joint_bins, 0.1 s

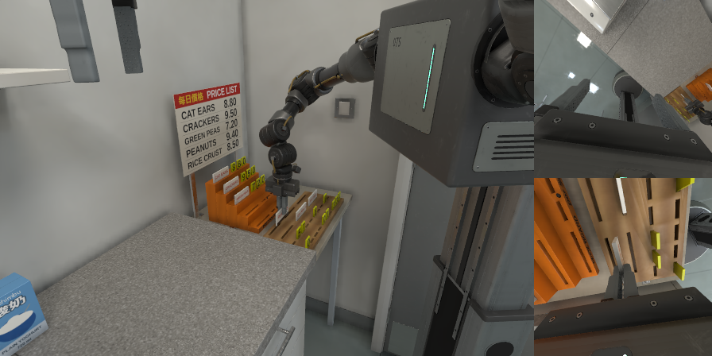R joints 54 63 -97 111 -57 -29 -110, 332 -400 899, 1 0 -100, -87 49 -1, 5. L joints 140 13 -133 79 -74 52 144, 563 220 1422, 0 0 -100, 0 -100 0, 110. Torso joints 937. Base. Camera 405 584 1435, -2 -92 -38, -100 3 -2

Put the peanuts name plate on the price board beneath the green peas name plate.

135 129 129 120 124 137 122 0 128 128 128 128 128 129 127 255 127 128 128 128
